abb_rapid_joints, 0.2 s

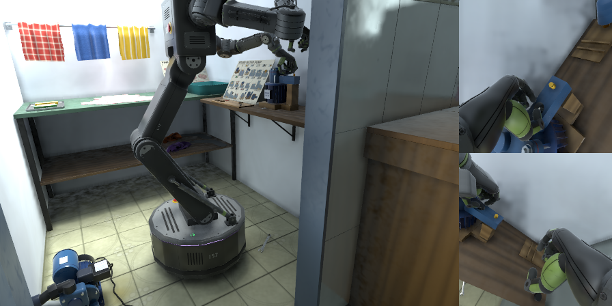R joints 66 50 -54 122 55 -90 52, 474 -185 1049, 0 0 -100, 99 13 0, 23, tips 17 21 106, 17 73 107, 6 44 74, -10 40 66, -21 39 60. L joints 65 22 -69 92 40 -76 48, 560 27 944, 0 1 -100, -96 28 1, 6, tips 18 -32 106, 18 -62 108, 6 -43 74, -10 -40 66, -22 -39 59. Torso joints 456. Base. Camera -316 -1296 1027, 35 88 -32, 93 -38 -3
T_ROB_R: MoveAbsJ [65.9,50.3,-54.1,122.1,54.6,-90.5,52.0], vmax, fine, tool0;
T_ROB_R: g_MoveTo 23.0;
T_ROB_R: Set_thumb [16.8,20.5,106.1];
T_ROB_R: Set_index [16.9,73.2,107.3];
T_ROB_R: Set_middle [6.2,43.9,74.3];
T_ROB_R: Set_ring [-9.6,39.9,65.8];
T_ROB_R: Set_little [-20.8,39.2,59.9];
T_ROB_L: MoveAbsJ [65.4,22.1,-69.5,92.0,39.8,-75.8,48.3], vmax, fine, tool0;
T_ROB_L: g_MoveTo 6.1;
T_ROB_L: Set_thumb [17.6,-31.7,106.1];
T_ROB_L: Set_index [18.4,-62.2,107.6];
T_ROB_L: Set_middle [6.3,-43.3,74.2];
T_ROB_L: Set_ring [-10.3,-40.0,65.9];
T_ROB_L: Set_little [-21.7,-39.0,59.5];
Set_torso [455.8];
Set_base [0.0,0.0,0.0];

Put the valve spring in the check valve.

T_ROB_R: MoveAbsJ [65.7,50.4,-54.2,122.1,54.5,-90.3,52.0], vmax, fine, tool0;
T_ROB_R: g_MoveTo 23.6;
T_ROB_R: Set_thumb [16.8,20.5,106.2];
T_ROB_R: Set_index [16.6,74.0,107.6];
T_ROB_R: Set_middle [6.2,43.9,74.4];
T_ROB_R: Set_ring [-9.7,39.9,65.6];
T_ROB_R: Set_little [-20.6,39.2,59.9];
T_ROB_L: MoveAbsJ [67.5,22.2,-69.3,92.7,41.8,-77.3,48.4], vmax, fine, tool0;
T_ROB_L: g_MoveTo 6.4;
T_ROB_L: Set_thumb [17.7,-31.2,106.3];
T_ROB_L: Set_index [17.4,-62.2,107.6];
T_ROB_L: Set_middle [6.3,-43.4,74.4];
T_ROB_L: Set_ring [-10.4,-40.0,66.0];
T_ROB_L: Set_little [-21.5,-39.5,58.7];
Set_torso [457.2];
